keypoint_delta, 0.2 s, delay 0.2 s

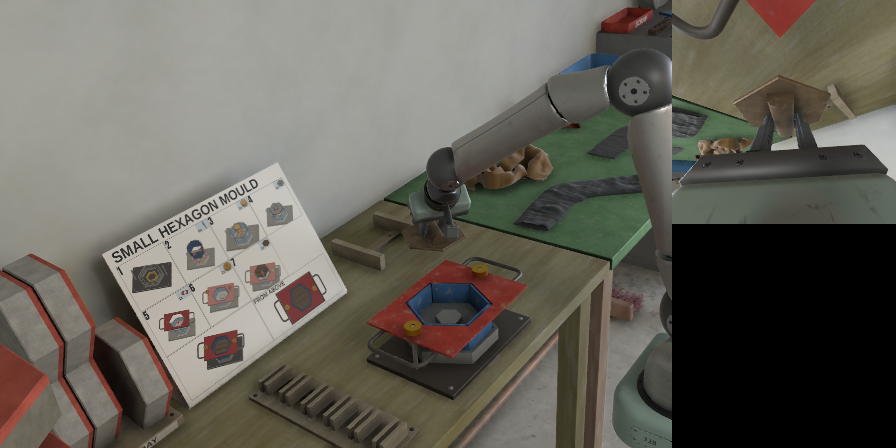R 113 754 1378, -10 82 56, -98 0 -18, 29. Base. Camera 1660, -5 46 88, 99 11 0

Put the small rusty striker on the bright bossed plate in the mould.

R517483477449500498476501479 B500500500
